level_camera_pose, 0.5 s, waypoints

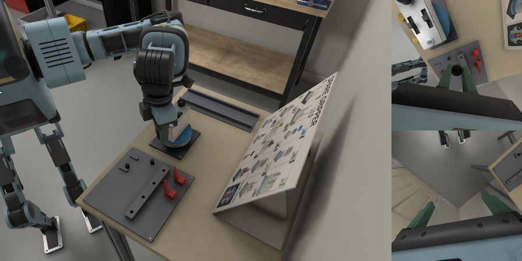R -496 368 274, 0 100 0, 88 0 47, 110. L -74 547 487, 0 100 -1, 44 0 -90, 24. Base. Camera 1554, 2 74 68, 100 -3 0
R376592318500600500588500547110 L482637372500600499544500410024 B500500500

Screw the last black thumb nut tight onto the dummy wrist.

L483634391500600500593500463014
